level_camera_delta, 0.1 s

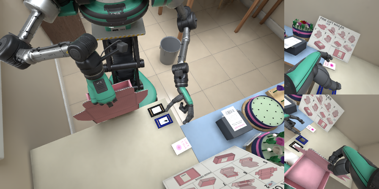R -116 528 245, -10 97 23, 39 26 -89, 0, tips 14 39 124, 23 53 125, 6 52 126, -10 43 56, -22 41 51. L 167 702 228, -51 54 -68, -80 0 60, 84, tips 15 3 124, 24 -96 125, 6 -96 125, -10 -40 66, -22 -39 59. Base. Camera 1605, 1 90 43, 100 -1 0

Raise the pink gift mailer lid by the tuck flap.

R515503458499498500500t500518493i498493497m499491496r500499500l501500501 L500500500500500500501t500499500m500501500r500500500l500500500
